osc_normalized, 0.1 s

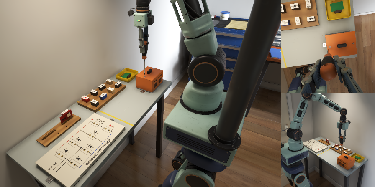R 417 -239 282, 1 -1 -100, 12 -99 1, 31. Base. Camera -75 551 655, 45 -67 -59, -85 -53 -4

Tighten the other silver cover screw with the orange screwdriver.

[-0.001, -0.001, 0.004, 0.006, 0.000, 0.298, 0.68, 0.000, 0.000, 0.000]
